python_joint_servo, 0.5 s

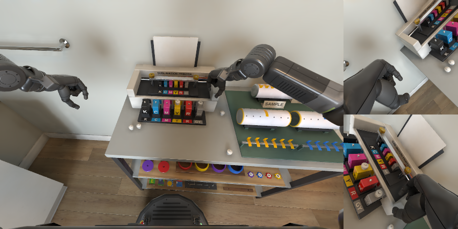R joints 76 50 -71 103 67 -64 25, 530 -178 159, 1 1 -100, 88 47 2, 19, tips 15 23 124, 15 70 126, 7 44 74, -10 40 66, -21 39 59. L joints 44 75 -31 117 74 -71 20, 442 343 192, 0 -1 -100, -96 27 0, 21, tips 15 -22 124, 15 -72 126, 7 -44 74, -10 -40 66, -21 -39 59. Torso joints 319. Base. Head 0 50. Camera 80 1 564, 62 0 -78, 0 -100 0
right.servo_j([1.332, 0.872, -1.240, 1.794, 1.168, -1.120, 0.434])
right.gripper.move(0.019)
right.move_thumb(0.015, 0.023, 0.124)
right.move_index(0.015, 0.070, 0.126)
right.move_middle(0.007, 0.044, 0.074)
right.move_ring(-0.010, 0.040, 0.066)
right.move_little(-0.021, 0.039, 0.059)
left.servo_j([0.776, 1.304, -0.538, 2.034, 1.284, -1.247, 0.352])
left.gripper.move(0.021)
left.move_thumb(0.015, -0.022, 0.124)
left.move_index(0.015, -0.072, 0.126)
left.move_middle(0.007, -0.044, 0.074)
left.move_ring(-0.010, -0.040, 0.066)
left.move_little(-0.021, -0.039, 0.059)
torso.move(0.319)
base.move(0.000, 0.000, 0.000)
head.move(0.001, 0.873)

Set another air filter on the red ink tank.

right.servo_j([1.229, 1.003, -1.232, 1.814, 0.992, -1.114, 0.688])
right.gripper.move(0.018)
right.move_index(0.016, 0.070, 0.125)
right.move_middle(0.006, 0.044, 0.074)
right.move_little(-0.021, 0.039, 0.060)
left.servo_j([0.776, 1.303, -0.539, 2.034, 1.282, -1.247, 0.352])
left.move_thumb(0.016, -0.022, 0.125)
left.move_index(0.015, -0.071, 0.126)
left.move_ring(-0.010, -0.041, 0.065)
left.move_little(-0.022, -0.039, 0.060)
